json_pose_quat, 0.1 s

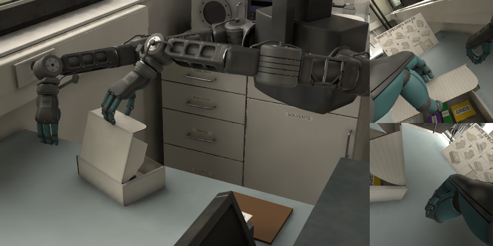R 711 -343 105, 0 0 -100, 58 82 -1, 0, tips 15 43 124, 21 53 125, 4 50 125, -13 51 122. L 588 -166 219, 11 -21 -97, -99 -9 -9, 52, tips 15 -12 124, 21 -80 125, 4 -79 124, -12 -81 122. Base. Camera 1294 1048 859, -55 -71 -43, -79 62 -1
{"right": {"position": [0.711, -0.343, 0.105], "rotation": [0.001, -0.303, -0.953, 0.003], "gripper": 0.000, "thumb": [0.015, 0.043, 0.124], "index": [0.021, 0.053, 0.125], "middle": [0.004, 0.050, 0.125], "ring": [-0.013, 0.051, 0.122]}, "left": {"position": [0.588, -0.166, 0.219], "rotation": [0.041, 0.729, -0.674, 0.111], "gripper": 0.052, "thumb": [0.015, -0.012, 0.124], "index": [0.021, -0.080, 0.125], "middle": [0.004, -0.079, 0.124], "ring": [-0.012, -0.081, 0.122]}, "base": [0.000, 0.000, 0.000]}

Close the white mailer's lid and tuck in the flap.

{"right": {"position": [0.712, -0.337, 0.102], "thumb": [0.015, 0.046, 0.123], "index": [0.020, 0.050, 0.124], "middle": [0.004, 0.048, 0.124]}, "left": {"position": [0.581, -0.166, 0.201], "rotation": [0.010, 0.731, -0.676, 0.095], "gripper": 0.053, "thumb": [0.014, -0.013, 0.125], "index": [0.021, -0.081, 0.125], "middle": [0.004, -0.081, 0.126]}}
